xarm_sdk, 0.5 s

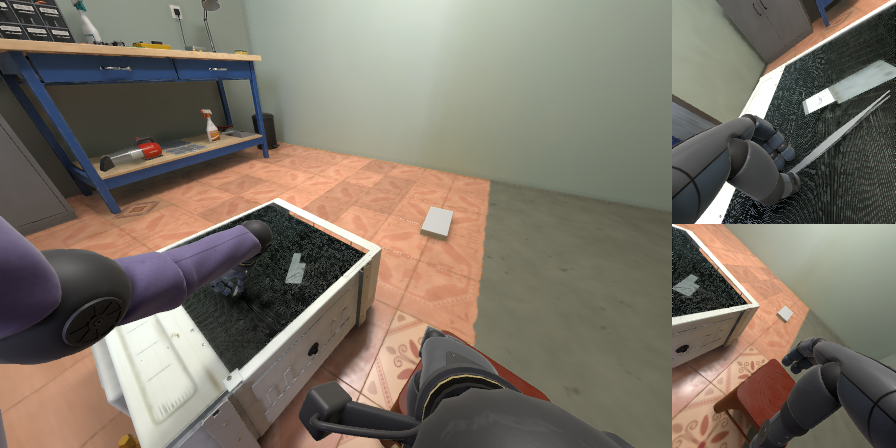R 413 16 494, 0 0 -100, 100 0 0, 83, tips 17 -11 104, 26 92 107, 7 92 107. L 481 479 315, 1 -1 -100, 53 -85 1, 16, tips 17 -25 105, 26 -56 107, 7 -56 107. Camera 285 47 780, 71 43 -56, 52 -85 0
right.set_servo_cartesian([412.7, 16.2, 494.3, -179.9, 0.1, 90.0])
right.set_gripper_position(850)
right.move_thumb(16.7, -10.8, 104.2)
right.move_index(26.3, 91.8, 106.6)
right.move_middle(7.2, 91.8, 106.6)
left.set_servo_cartesian([481.1, 479.4, 315.4, 179.2, -0.2, 32.2])
left.set_gripper_position(166)
left.move_thumb(16.8, -24.6, 105.5)
left.move_index(26.3, -56.3, 106.8)
left.move_middle(7.2, -56.3, 106.8)

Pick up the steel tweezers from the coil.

right.set_servo_cartesian([413.0, 16.2, 494.2, -179.9, 0.1, 90.0])
left.set_servo_cartesian([480.8, 479.2, 313.4, 179.2, -0.2, 32.2])
left.set_gripper_position(42)
left.move_thumb(16.8, -29.6, 105.5)
left.move_index(26.3, -49.3, 106.9)
left.move_middle(7.2, -49.3, 106.9)
